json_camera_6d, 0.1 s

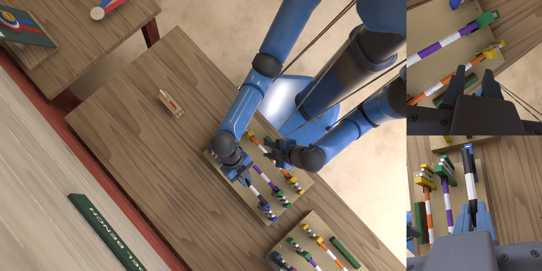R 144 153 1275, 38 57 73, -75 65 -12, 12. L 231 48 1330, -43 -11 89, -1 -99 -13, 28. Base. Camera 1506, 0 -18 -98
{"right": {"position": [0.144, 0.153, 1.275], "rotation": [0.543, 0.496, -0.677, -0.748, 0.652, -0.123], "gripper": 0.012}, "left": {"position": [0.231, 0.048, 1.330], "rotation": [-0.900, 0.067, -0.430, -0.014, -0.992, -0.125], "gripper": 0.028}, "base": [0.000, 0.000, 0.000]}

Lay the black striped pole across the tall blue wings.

{"right": {"position": [0.143, 0.154, 1.281], "rotation": [0.543, 0.497, -0.677, -0.749, 0.651, -0.123], "gripper": 0.000}, "left": {"position": [0.231, 0.049, 1.330], "rotation": [-0.901, 0.067, -0.430, -0.014, -0.992, -0.125], "gripper": 0.028}, "base": [0.000, 0.000, 0.000]}
